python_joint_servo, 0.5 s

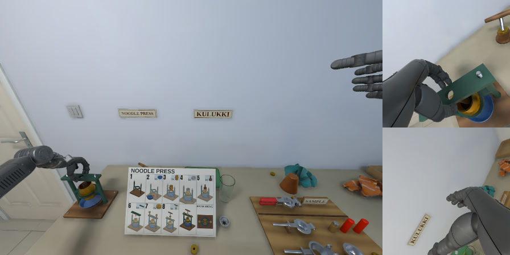R joints 33 131 18 125 -87 58 -30, 354 -297 695, 87 45 -21, 43 -89 -15, 96, tips 15 -12 123, 21 106 124, 4 106 125, -13 107 122, -28 104 102. L joints 67 63 -58 56 83 -58 -13, 563 567 212, 0 0 -100, -100 1 0, 37, tips 14 -20 125, 24 -72 126, 7 -73 126, -10 -43 56, -22 -42 51. Torso joints 365. Base. Camera 85 3 692, 91 2 -40, 2 -100 0
right.servo_j([0.578, 2.288, 0.321, 2.190, -1.516, 1.004, -0.523])
right.gripper.move(0.096)
right.move_thumb(0.015, -0.012, 0.123)
right.move_index(0.021, 0.106, 0.124)
right.move_middle(0.004, 0.106, 0.125)
right.move_ring(-0.013, 0.107, 0.122)
right.move_little(-0.028, 0.104, 0.102)
left.servo_j([1.177, 1.101, -1.007, 0.977, 1.445, -1.007, -0.226])
left.gripper.move(0.037)
left.move_thumb(0.014, -0.020, 0.125)
left.move_index(0.024, -0.072, 0.126)
left.move_middle(0.007, -0.073, 0.126)
left.move_ring(-0.010, -0.043, 0.056)
left.move_little(-0.022, -0.042, 0.051)
torso.move(0.365)
base.move(0.000, 0.000, 0.000)

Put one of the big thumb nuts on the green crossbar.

right.servo_j([0.579, 2.288, 0.322, 2.190, -1.515, 1.005, -0.524])
left.servo_j([1.209, 1.149, -0.986, 1.038, 1.457, -1.076, -0.231])
left.gripper.move(0.049)
left.move_thumb(0.014, -0.014, 0.125)
left.move_index(0.024, -0.079, 0.126)
left.move_middle(0.007, -0.079, 0.126)
left.move_ring(-0.010, -0.041, 0.064)
left.move_little(-0.021, -0.040, 0.057)
